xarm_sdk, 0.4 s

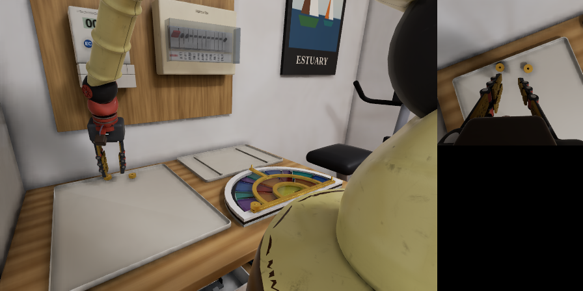R 790 -101 65, 29 -16 -95, -61 -79 -5, 39. Base. Camera 92 251 361, 57 -76 -30, -80 -60 0
arm.set_servo_cartesian([790.0, -100.7, 64.8, -176.9, -18.8, -38.4])
arm.set_gripper_position(251)
base.move(0.0, 0.0, 0.0)

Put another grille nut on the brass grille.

arm.set_servo_cartesian([821.1, -93.7, 60.2, -180.4, -21.0, -27.1])
